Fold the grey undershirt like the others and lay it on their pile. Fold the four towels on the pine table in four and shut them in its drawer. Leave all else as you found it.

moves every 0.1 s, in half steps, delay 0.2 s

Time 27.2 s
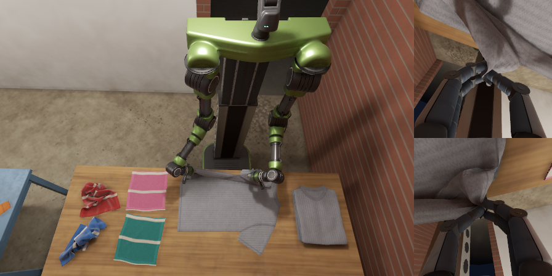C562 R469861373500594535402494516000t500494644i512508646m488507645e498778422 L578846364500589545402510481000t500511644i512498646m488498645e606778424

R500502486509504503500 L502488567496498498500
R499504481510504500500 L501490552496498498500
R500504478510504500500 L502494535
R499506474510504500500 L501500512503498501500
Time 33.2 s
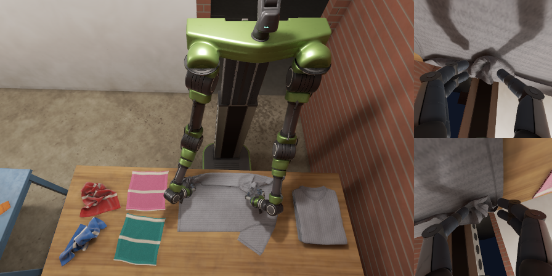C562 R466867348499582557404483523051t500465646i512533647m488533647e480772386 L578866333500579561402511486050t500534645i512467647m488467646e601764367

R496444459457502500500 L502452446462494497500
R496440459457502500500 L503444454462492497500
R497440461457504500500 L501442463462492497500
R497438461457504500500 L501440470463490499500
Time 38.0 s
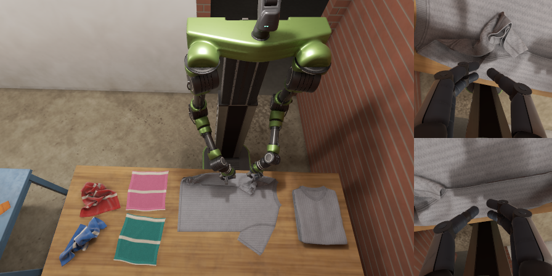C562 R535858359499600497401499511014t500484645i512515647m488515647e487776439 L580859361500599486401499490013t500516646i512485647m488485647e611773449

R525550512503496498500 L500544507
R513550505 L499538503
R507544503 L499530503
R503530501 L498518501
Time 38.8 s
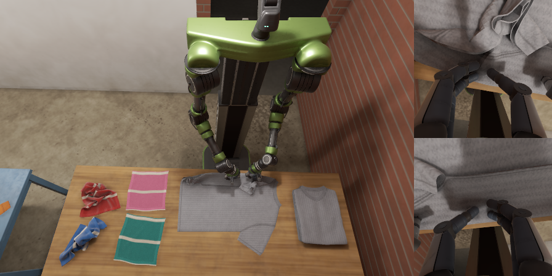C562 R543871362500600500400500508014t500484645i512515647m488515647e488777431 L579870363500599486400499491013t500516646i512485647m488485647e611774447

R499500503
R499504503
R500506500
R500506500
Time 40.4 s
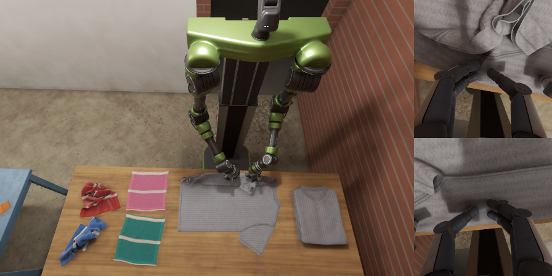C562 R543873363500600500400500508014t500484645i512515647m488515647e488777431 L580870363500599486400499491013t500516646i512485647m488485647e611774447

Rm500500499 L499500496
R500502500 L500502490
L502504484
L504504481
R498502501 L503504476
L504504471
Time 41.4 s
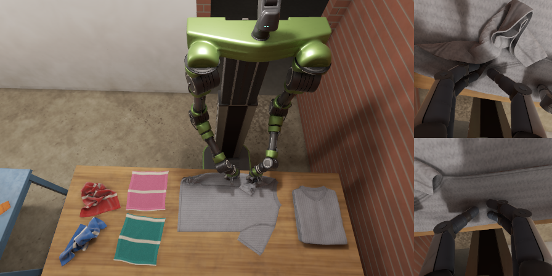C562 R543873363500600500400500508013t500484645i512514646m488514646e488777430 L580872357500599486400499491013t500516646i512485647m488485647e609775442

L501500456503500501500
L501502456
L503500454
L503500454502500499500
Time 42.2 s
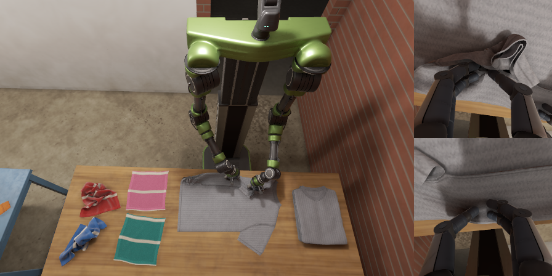C562 R543873362500600500400500508013t500484646i512514646m488514646e488777430 L581872343500599489400499491015t500517646i512485647m488485647e606778427

Rm500502500 L505498453502500499500t500496499
Rt500502499 L504498452t500495498
Ri500502500m500503500 L504500452502500499500t500494498
Ri500502501 L504500452t500494498
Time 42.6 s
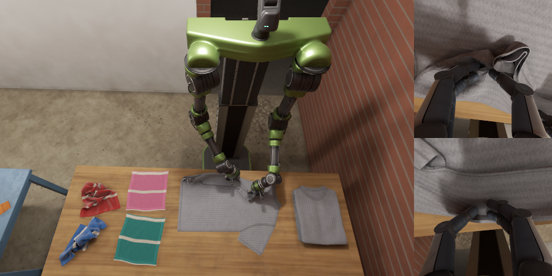C562 R543873362500600500400500508013t500483646i512514646m488513647e488777430 L581872335500600491400499491017t500519646i512485647m488485647e606779419

Rt500502499m500503501 L505500453t500495499
L505498451
L505500451
L505500451
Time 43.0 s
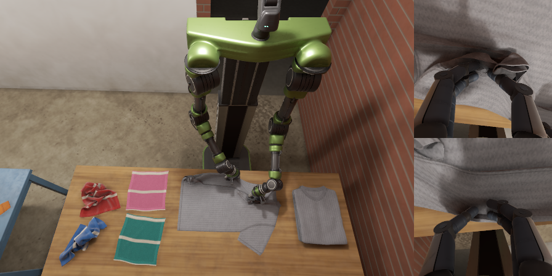C562 R543873362500600499400500508014t500483646i512514647m488514646e488777430 L581872328500600492400499492014t500517645i512485647m488485647e605778411

R499504506 L505500451
L508500451
L506500452
Ri500503501 L505498451
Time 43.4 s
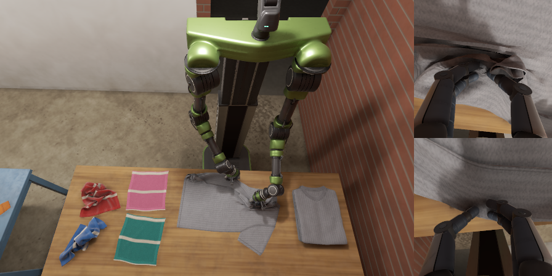C562 R543873362500600500400500508012t500485645i512514646m488515646e488777430 L582872320500600492400499492012t500515645i512485647m488485647e604777402

R497506509 L505498451
L505498451t500497499
Rt500505499 L505494453494498499500
L501492463492498498500
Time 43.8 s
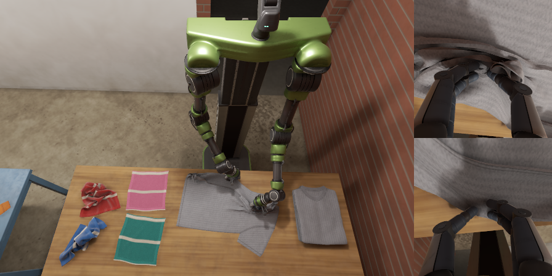C562 R543873361500600499400500508016t500481646i512514647m488515646e488778430 L582873313499600493400499492013t500516645i512485647m488485647e604775394

Rt500501500i500504501m500502501 L502486467490498500500t500498500
Rt500499500 L501480470488500501500
Ri500505502 L502478474490500500500
Ri500506502 L501478480490500500500
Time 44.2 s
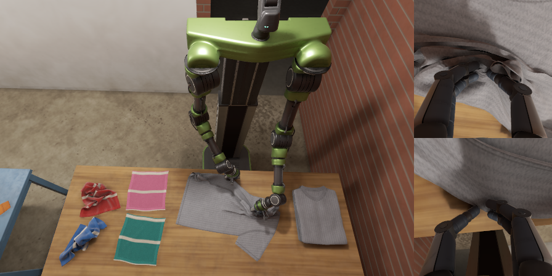C562 R543874362500600500400500508011t500486645i512513646m488515647e488777430 L583872306500599489400499492012t500515645i512485647m488485647e604774388

L502480484t500499499
R498504504i500506502 L501484487494498499500
L500488490
hold
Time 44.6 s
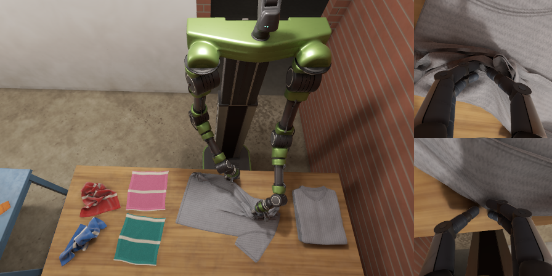C562 R543874362500600500400500508013t500485645i512513646m488515647e488777430 L583868302500599485400499492013t500515646i512485647m488485647e604774389

Ri500506503m500501501
hold
Ri500507503
R497504507t500495500i500511502m500505500 Lt500502500i500496500m500496500
R497496507t500490501i500519502m500513500 L500494500t500509500i500490500m500490500
R497484507t500490500i500521501m500514499 L501488504t500510499
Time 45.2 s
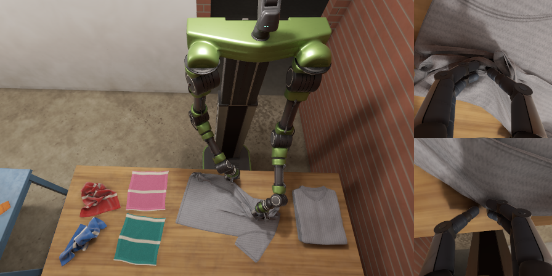C562 R543874362500600500400500508012t500485645i512513646m488515647e488777430 L583867301500599484400499492014t500516645i512485647m488485647e604774389

R496470505i500520501m500512500 L500484510497500499500t500508499
R495458503500502500500i500511500m500502500 L498480516t500503500
R494448502i500496499m500498500 L496478519498500501500t500500501
R494444502i500491499 L496474522
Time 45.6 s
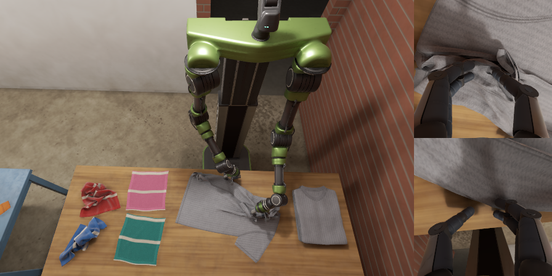C562 R543872362500600500400500508037t500475645i512531648m488527647e487777431 L583866301500599483400499491032t500526645i512477647m488476647e604774391

R491446501i500490499 L496470522t500499500
R488452501496500501500 L497468524498500501500
R484458501493500500500m500499500 L497464521496500501500
R479462502488500501500 L497464521493500500500
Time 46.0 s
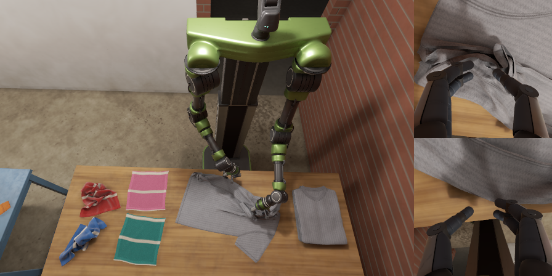C562 R542863362500600500400500508035t500474645i512527647m488526647e486776435 L582862304500598482400498491034t500526646i512476647m488475647e604776396

R474462501487500499500 L497462521493500500500
R470464501487500499500 L499462520490500500500
R464466500487500499500 L498462518490500500500
R460466498487500502500 L498464518490498500500
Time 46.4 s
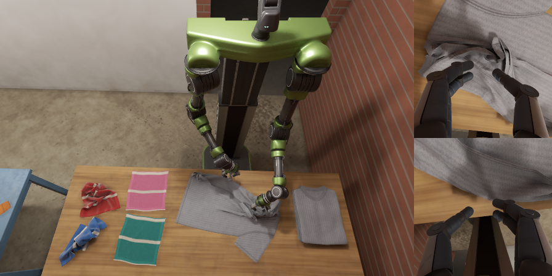C562 R538856362500600494400500509034t500474645i512525647m488525647e483775441 L582856308500598479400498491033t500526645i512476647m488475647e605777404

R453468498487500502500 L498464518490498500500
R449470496487500502500 L498464518490500500500
R443472495486502500500 L498462518490500500500
R441472494486500500500 L498460518490500500500
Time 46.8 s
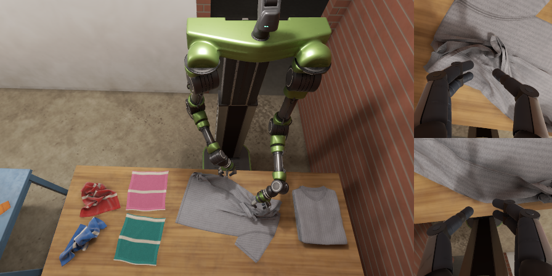C562 R532850362500599487400501508034t500474645i512525647m488525647e483773448 L582849310500597474400498491033t500526645i512476647m488475647e605778411

R433474494487500502500 L498460518490500500500
R431476494488500501500 L498460516490500500500
R425478493487500502500 L498462516491500501500
R422480492487500502500 L498462516489500502500
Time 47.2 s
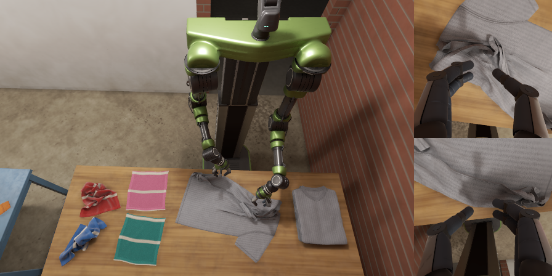C562 R522845360500598479400502508034t500474645i512525647m488525647e487770456 L581843313500595468400497491033t500526645i512476647m488475647e605779418

R417482491487500502500 L498462516488500501500
R416484490488500501500 L500460514490500500500
R437488492491500501500 L499460513490500500500
L498462511490500500500
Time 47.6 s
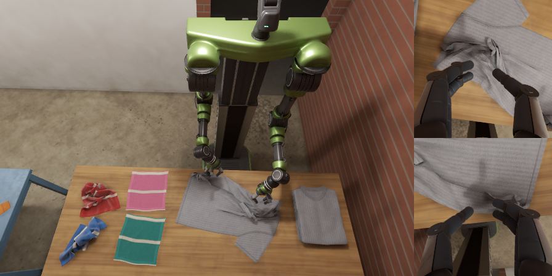C562 R509842359500596472400503508034t500474645i512525647m488525647e499769459 L581836315500593462400496491033t500526645i512476647m488475647e606778424

R487498499 L498474508
hold
R498500501
hold
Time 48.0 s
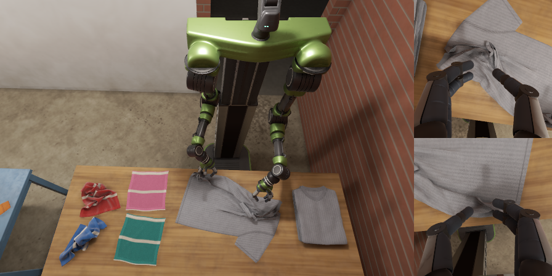C562 R501840357500595468400503508034t500474645i512525647m488525647e507769457 L581830317500590457400496491033t500526645i512476647m488475647e606778428

hold
hold
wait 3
Rt500497500i500503500m500503500 L497502495501496502500t500503500i500497500m500497500
R499500503500502500500 L496506491504494502500
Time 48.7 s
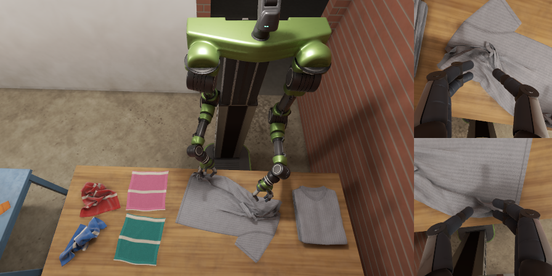C562 R500840357500595468400502508034t500474645i512525647m488525647e507769457 L581829317500590457400496491033t500526645i512476647m488475647e606778429

L496506491504494502500
hold
hold
hold
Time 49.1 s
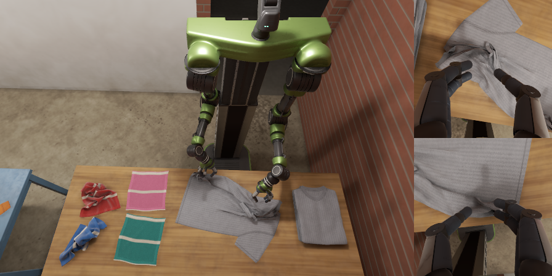C562 R500840357499595468400502509039t500471645i512527647m488527647e507769457 L580830316501591459401495489039t500529646i512473647m488473647e606778427

B500499500
B500491500
B500478500
B500462500
B500452500
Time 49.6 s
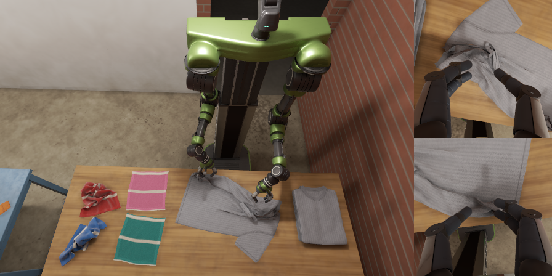C562 R500840357499595468400502509039t500471645i512528647m488528647e506769458 L580830316500591459401495488039t500529646i512473647m488472647e605778427

R486502500501500497500 B500448500
B500451500
B500460500
B500475500
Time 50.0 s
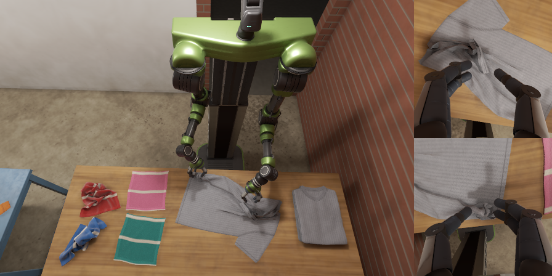C562 R481840357500595468400503509039t500471645i512528647m488528647e489769457 L561830316501591459401495488039t500529646i512473647m488472647e588778426

hold
hold
hold
hold
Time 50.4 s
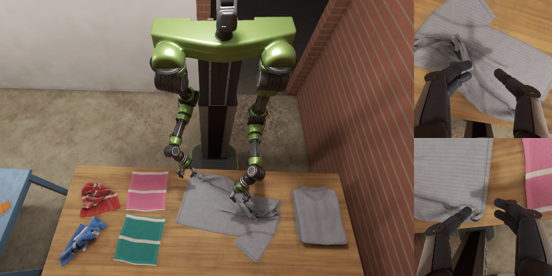C562 R468841357500595468400503509039t500471645i512528647m488528647e476769457 L548830316501591459401496488039t500529646i512473647m488472647e576778427

hold
hold
hold
hold
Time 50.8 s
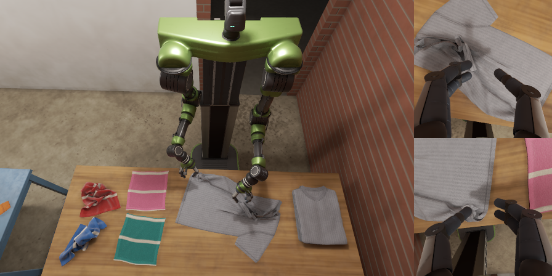C562 R471840357499595468400502509039t500471645i512528647m488528647e477769457 L551831316500591459401495488039t500529646i512473647m488472647e576778426

hold
hold
hold
hold
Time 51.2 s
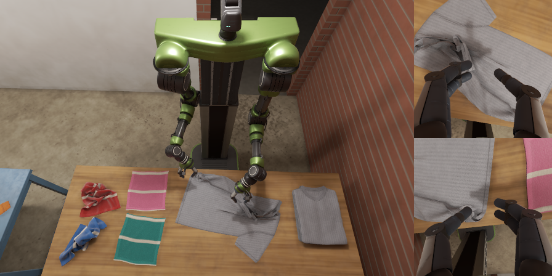C562 R470840357500595468400503509039t500471645i512528647m488528647e477769457 L550830316501591459401495488039t500529646i512473647m488472647e576778426

R499504503502502499500 L507502496503496501500
R503508505504504499500 L518508490504492502500
R507514507509508499500 L534516482508486504500
R511516509513510498500 L544524475510482508500
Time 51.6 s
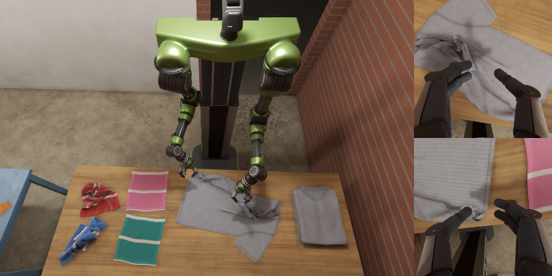C562 R470840357500595469400503509039t500471645i512528647m488528647e477769457 L550831316501591459401495488039t500529646i512473647m488472647e576778426

R512520511515512497500 L549530469513480508500
R512522511516512499500 L551534468513478508500
R511522512516512499500 L548538467513478508500
R511522512516512499500 L546540469513478505500
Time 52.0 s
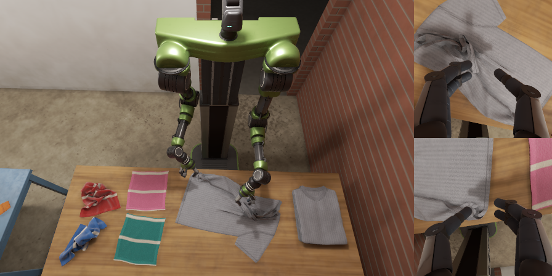C562 R472843359499597475401503514039t500471645i512528647m488528647e474770457 L557834312501593464403492478039t500529646i512473647m488472647e575778422

R511522512515512497500 L544542468513478505500
R512522511515512497500 L541544468513478505500
R511522512515512497500 L539548469513478505500
R511522512515512497500 L535550466513480505500
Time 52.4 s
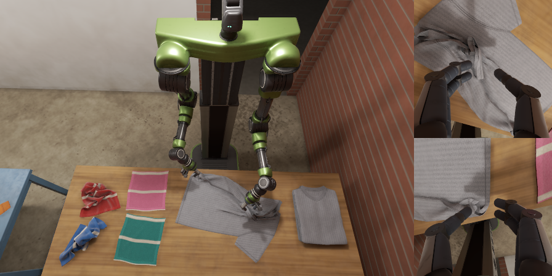C562 R474847361499599484402502522039t500471645i512528647m488528647e472770455 L565841306501596472407491465039t500529646i512473647m488472647e576778413

R511522512515512497500 L534552468513480505500
R511522512515512497500 L529554468512482504500
R508518509513510498500 L525548473511484502500
R507514507509508499500 L518538480508488502500
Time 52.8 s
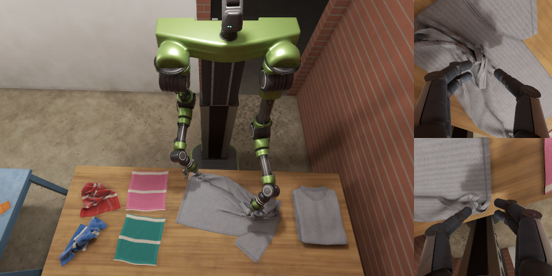C562 R475851363500600493404501529039t500471645i512528647m488528647e470771453 L571850300500598480412491453039t500529646i512473647m488472647e577777403

R503508505504504499500 L510522490
hold
hold
hold
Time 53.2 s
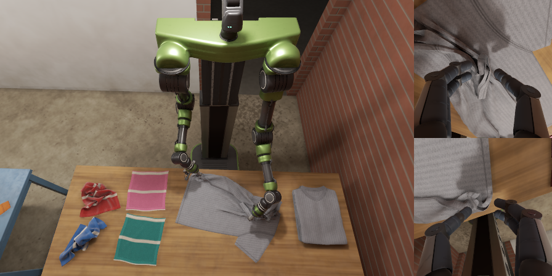C562 R477854364500600500406500534039t500471645i512528647m488528647e468772452 L575858296500599486416492446039t500529646i512473647m488472647e579776395

hold
hold
R503504505500510500500t500505500i500495500m500495500 L501506497
R507508510500520500500 L501514497
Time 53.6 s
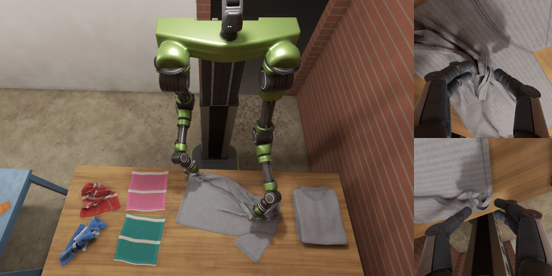C562 R477854364500600500406500534039t500471645i512528647m488528647e468772452 L575858296500599486416492446039t500529646i512473647m488472647e579775395

R508514516500532500500 L502522496500502500500
R510516518500538500500t500506499i500495499m500495499 L502526496
R511518519500542500500t500501500i500499500m500499500 L504528495502504499500
R512518521500542500500 L503530493
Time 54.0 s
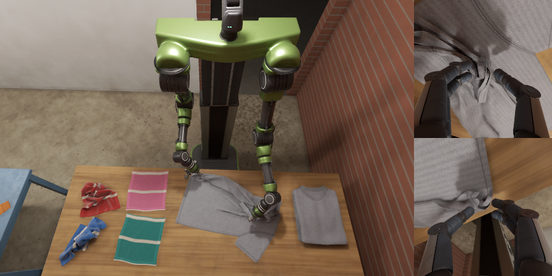C562 R478856365500600500411500545030t500476645i512523647m488523647e468771454 L575861296500599486416492446039t500529646i512473647m488472647e579775393

R511516517500538500500 L504528495
R510512515500534500500 L501522494499502498500
R506508508498522501500 L502514499
L500506500
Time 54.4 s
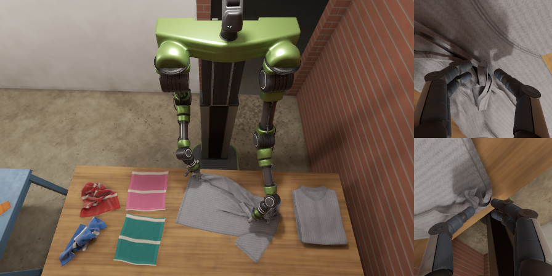C562 R480859368500600501424500565028t500477645i512522646m488522647e464769458 L576866294500599487415493448039t500529646i512473647m488472647e580773388

hold
hold
hold
hold
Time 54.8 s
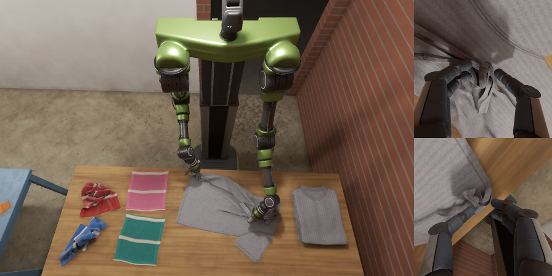C562 R480860369500600500429500570028t500477645i512522647m488522647e462769460 L576867294501599486415493448039t500529646i512473647m488472647e580773387

R501500502502506496500t500498500i500502500m500502500
R502500499502514492500
R503500498503524486500t500498500i500502500m500502500 L498500501
R507502496503530483500
R507504496505534482500 L497500499
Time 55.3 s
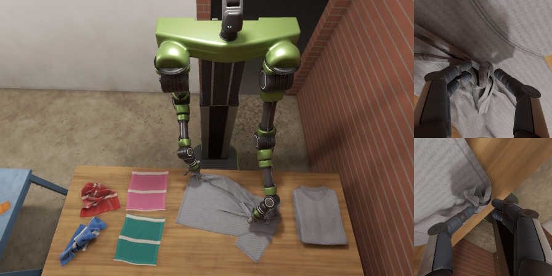C562 R481860369503600501432501574031t500475645i512524647m488523647e462769460 L576867294501599486415493448039t500529646i512473647m488472647e580773387

R509506496505534482500
R509506496504534481500
R511510498504534481500 L500500500498502501500
R512516499504536481500
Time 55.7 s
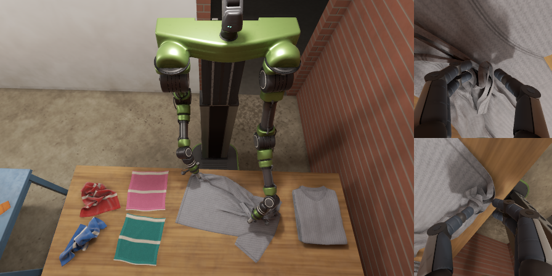C562 R482861368513599502448505585033t500475645i512524647m488524647e464769459 L576867294501599486415493448039t500529646i512473647m488472647e580773386

R513522501504536485500 L500500500
R513532501505532487500
R511538502505524489500
R507530503503516493500 L498498501
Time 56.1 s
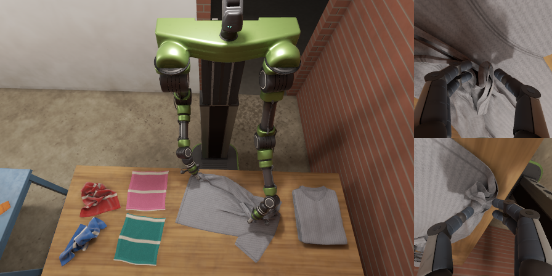C562 R485863367524597501468507594033t500475645i512524647m488524647e465769459 L576868293500599486414493449039t500529646i512473647m488472647e580773386

hold
R501504502 L498498501
hold
hold
